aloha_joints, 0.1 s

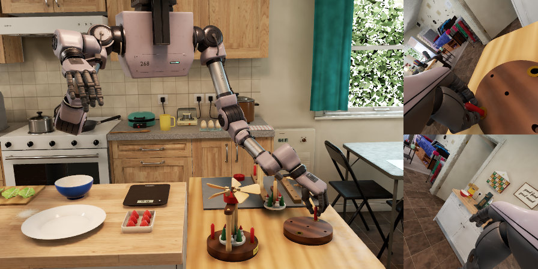R joints 26 24 125 29 -96 8, 549 -320 1351, 25 4 -97, 95 16 26, 96, tips 15 -12 123, 26 105 124, 5 106 125, -16 106 122, -40 102 103. L joints 15 8 54 -27 -37 44, 546 417 921, 2 14 -99, -88 -47 -9, 8, tips 15 -34 124, 22 -60 126, 5 -54 125, -12 -43 55, -28 -40 50. Torso joints 787. Base. Camera 1594 -406 1485, -91 35 -21, 36 93 -2
[0.262, 0.143, 0.947, -0.472, -0.645, 0.768, 0.08, 0.015, -0.034, 0.124, 0.022, -0.060, 0.126, 0.005, -0.054, 0.125, -0.012, -0.043, 0.055, -0.028, -0.040, 0.050, 0.459, 0.417, 2.183, 0.510, -1.667, 0.145, 1.00, 0.015, -0.012, 0.123, 0.026, 0.105, 0.124, 0.005, 0.106, 0.125, -0.016, 0.106, 0.122, -0.040, 0.102, 0.103, 0.787, 0.000, 0.000, 0.000]

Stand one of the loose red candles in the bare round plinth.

[0.262, 0.143, 0.947, -0.472, -0.645, 0.768, 0.26, 0.015, -0.026, 0.124, 0.023, -0.068, 0.125, 0.005, -0.067, 0.125, -0.012, -0.041, 0.060, -0.028, -0.039, 0.054, 0.459, 0.417, 2.183, 0.510, -1.667, 0.145, 1.00, 0.015, -0.012, 0.123, 0.026, 0.105, 0.124, 0.005, 0.106, 0.125, -0.016, 0.106, 0.122, -0.040, 0.102, 0.103, 0.787, 0.000, 0.000, 0.000]
